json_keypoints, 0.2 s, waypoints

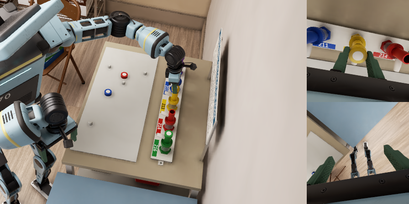R 495 -62 426, 0 0 -100, 0 -100 0, 110. L 452 645 165, 14 9 -99, 54 -84 0, 37. Base. Camera 1117 -453 1534, -38 53 -76, 73 68 11
{"right": {"points": [494.8, -62.2, 545.9, 494.9, 2.9, 425.9, 494.9, -127.1, 425.8]}, "left": {"points": [434.9, 634.5, 283.3, 467.1, 621.3, 165.0, 436.5, 669.2, 165.0]}, "base": [0.0, 0.0, 0.000]}

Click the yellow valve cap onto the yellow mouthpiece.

{"right": {"points": [495.6, -61.7, 545.8, 495.8, 3.3, 425.8, 495.6, -126.7, 425.8]}, "left": {"points": [435.0, 634.6, 279.3, 464.1, 626.1, 161.0, 439.5, 664.5, 161.0]}, "base": [-0.2, 0.1, 0.000]}
